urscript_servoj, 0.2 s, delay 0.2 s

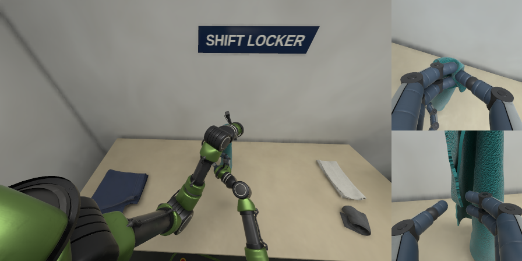R joints -18 -4 109 61 -43 38, 611 8 1034, 95 24 -18, 25 -97 0, 26, tips 0 -22 145, 12 21 147, -12 21 147. L joints -27 25 120 7 -70 123, 659 -17 1224, 82 7 -57, 28 -92 28, 0, tips 0 6 142, 12 -8 144, -12 -8 144. Torso joints 658. Base. Head 15 42. Camera 115 21 1670, 72 19 -67, 26 -97 0
servoj([-0.3082, -0.0773, 1.9061, 1.0673, -0.7516, 0.6599]) # right
rq_move(202) # right
set_thumb([0.000, -0.022, 0.145]) # right
set_index([0.012, 0.021, 0.147]) # right
set_middle([-0.012, 0.021, 0.147]) # right
servoj([-0.4677, 0.4310, 2.0971, 0.1217, -1.2204, 2.1416]) # left
rq_move(255) # left
set_thumb([0.000, 0.006, 0.142]) # left
set_index([0.012, -0.008, 0.144]) # left
set_middle([-0.012, -0.008, 0.144]) # left
set_torso([0.658])
set_base([0.000, 0.000, 0.0000])
set_head([0.2601, 0.7327])

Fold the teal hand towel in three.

servoj([-0.2857, -0.0205, 1.8505, 1.1048, -0.7986, 0.6279]) # right
set_thumb([0.000, -0.022, 0.146]) # right
set_index([0.012, 0.020, 0.146]) # right
set_middle([-0.012, 0.020, 0.146]) # right
set_thumb([0.000, -0.008, 0.134]) # left
set_index([0.012, 0.003, 0.139]) # left
set_middle([-0.012, 0.004, 0.139]) # left
set_head([0.2619, 0.7331])
